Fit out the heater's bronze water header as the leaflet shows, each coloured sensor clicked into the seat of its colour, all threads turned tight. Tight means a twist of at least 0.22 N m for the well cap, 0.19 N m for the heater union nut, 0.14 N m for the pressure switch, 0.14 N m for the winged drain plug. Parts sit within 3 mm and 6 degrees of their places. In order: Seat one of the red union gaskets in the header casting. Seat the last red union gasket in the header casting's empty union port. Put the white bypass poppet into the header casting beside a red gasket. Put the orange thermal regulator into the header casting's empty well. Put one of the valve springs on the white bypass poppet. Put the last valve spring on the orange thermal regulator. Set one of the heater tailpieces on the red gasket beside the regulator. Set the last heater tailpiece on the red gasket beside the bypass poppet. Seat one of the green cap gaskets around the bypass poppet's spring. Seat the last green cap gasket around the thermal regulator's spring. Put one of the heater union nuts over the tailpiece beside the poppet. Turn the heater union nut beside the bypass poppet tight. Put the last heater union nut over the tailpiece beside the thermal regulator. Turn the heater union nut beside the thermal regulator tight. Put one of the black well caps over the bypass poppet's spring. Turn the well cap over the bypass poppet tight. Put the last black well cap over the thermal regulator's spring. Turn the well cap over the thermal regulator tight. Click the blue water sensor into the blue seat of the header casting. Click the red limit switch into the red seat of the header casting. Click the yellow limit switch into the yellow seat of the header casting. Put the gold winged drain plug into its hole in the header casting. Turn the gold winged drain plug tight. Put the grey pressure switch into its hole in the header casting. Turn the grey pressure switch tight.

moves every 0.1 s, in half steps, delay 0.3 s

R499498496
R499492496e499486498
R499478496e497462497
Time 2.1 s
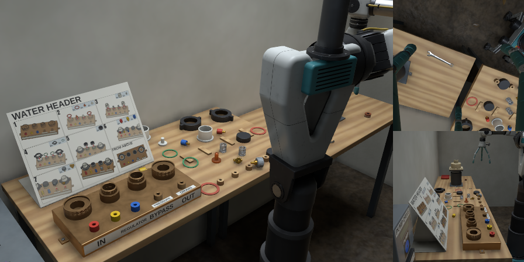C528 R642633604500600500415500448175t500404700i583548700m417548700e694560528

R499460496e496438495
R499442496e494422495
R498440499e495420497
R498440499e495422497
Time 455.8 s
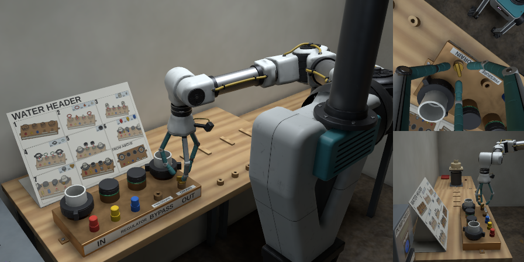C528 R491672506500600500448500415038t500475699i522513699m478513699e581588519

R499518496500462500500
Re498498501
hold
hold
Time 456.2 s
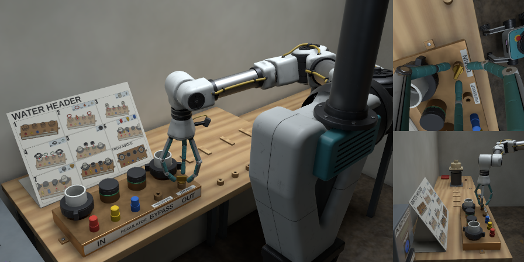C528 R491676506500600500495500400038t500475699i522513699m478513699e580589519

hold
Rt500502500i499499500m501499500
Rt500504500i497498500m503498500
hold
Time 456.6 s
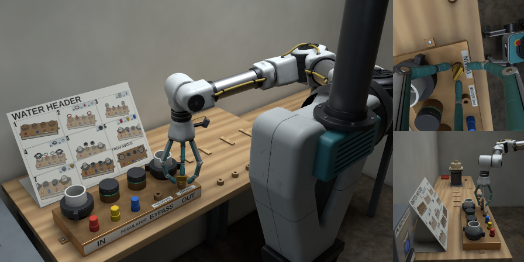C528 R491676506500600500497500400038t500475699i522513699m478513699e580588519

Rt500504500i497498500m503498500
Rt500504500i497498500m503498500
Rt500504500i497498500m503498500
Rt500504500i497498500m503498500
Rt500504500i497498500m503498500
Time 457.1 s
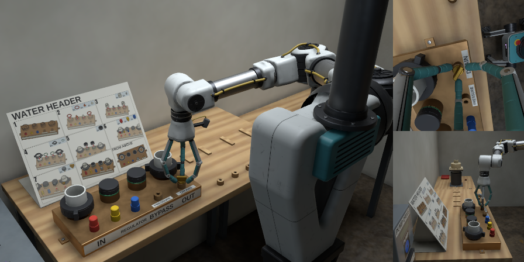C528 R491676506500600500497500400027t500481699i518510699m482510699e580588519

Rt500504500i497498500m504498500
Rt500504500i496498500m504498500
Rt500504500i501501500m504497500
Rt500504500m504497500
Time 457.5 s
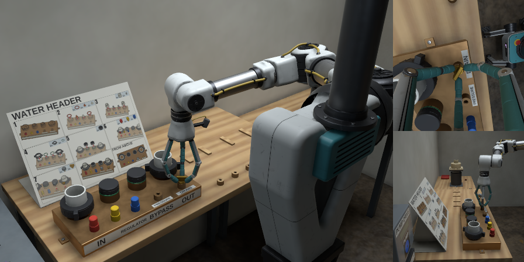C528 R491676506500600500497500400019t500486699i515509699m485509699e580588519

Rt500504501m504496500
Rt500499500m505496499
Rm506495499
hold
Rm506495499
Rm506495499
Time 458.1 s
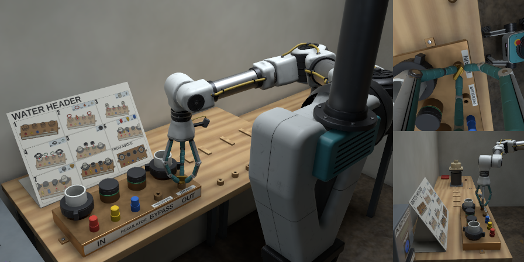C528 R491676506500600500497500400016t500489699i516510699m489508701e580588519

Rm506494499
Rm507494498
Rt500505499i494496499m509493496
Rt500515494i481489493m521485489
Rt500524490i470483486m532479481
Rt500526488i474483486m536476478
R502496499502508499500t500527488i481483489m531476480
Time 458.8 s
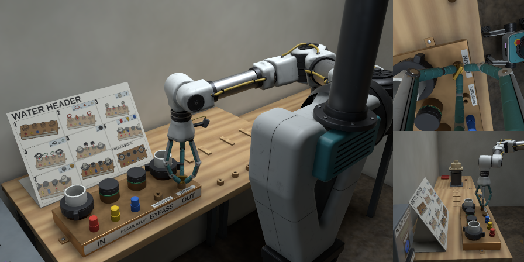C528 R491676506500600500497500400011t500490699i513508699m493507701e580588519

R502496499502546499500m530475481
R502496499502588499500t500526489i482482490
R502496499500624500500t500525489m529474481
R504496499500640500500e508514498
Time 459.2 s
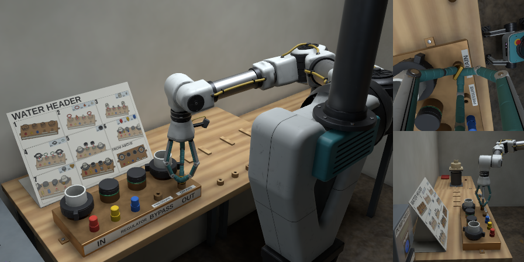C528 R491676506500600500496500400003t500492698i505507696m497507699e580588519

R506496498500646500500i479483489m525472482
R506496498500648500500
R505498496500648500500e508514498
R505498496500644500500i480483489m524470482
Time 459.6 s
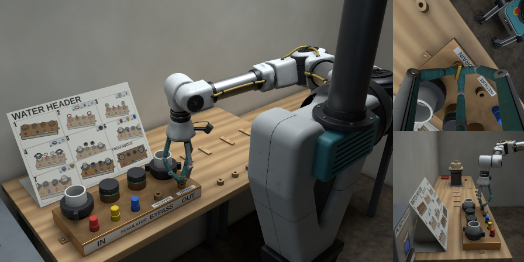C528 R490676506500600500436500423003t500492698i507505697m500507699e581591519

R505496494500620500500
R505496494500592500500
R505496494500572500500
R504496493500562500500i480484490m523469482
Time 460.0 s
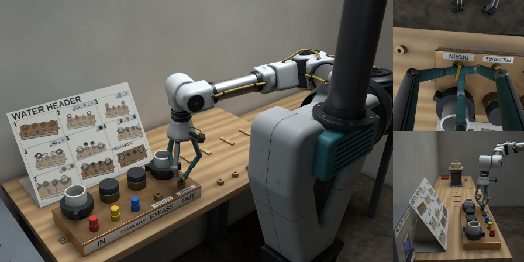C528 R490676507499600500401499484003t500491698i507505697m500507699e581593519

R504496493500558500500
R502496493500556500500t500526488i480486490m520468482
R502498491500556500500e500504500
R502496491500558500500i479487490m518466482
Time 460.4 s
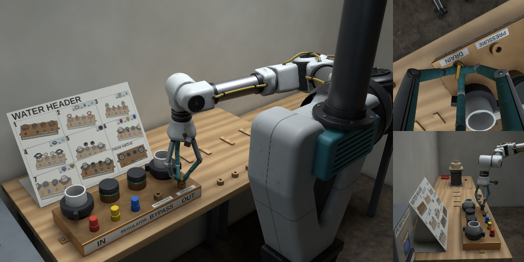C528 R491676507499600501406499534003t500491698i508504697m501507699e582595518

R502496491500558500500
R502496491498556501500t500527488i479489490m516466483
R502498491498546501500i472487486
R501498489498534501500
